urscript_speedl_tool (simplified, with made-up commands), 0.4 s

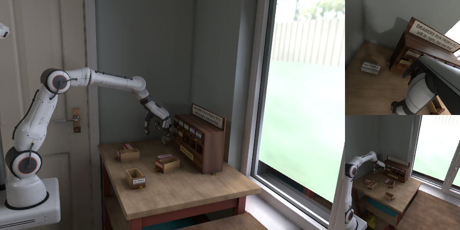R -67 484 1494, -9 99 10, 100 9 0, 57, tips 21 13 176, 22 120 178, 9 62 106, -14 57 94, -31 55 85. Base. Camera 600, 1 25 97, 100 -3 0

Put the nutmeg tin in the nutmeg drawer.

speedl(in_tool([0.031, -0.043, 0.008, 0.00, -0.28, -0.65]), a=5)
rq_move(148)
set_thumb([0.000, 0.000, 0.000])
set_index([0.000, 0.000, 0.000])
set_middle([0.000, 0.000, 0.000])
set_ring([0.000, 0.000, 0.000])
set_little([0.000, 0.000, 0.000])
set_base([0.000, 0.000, 0.000])
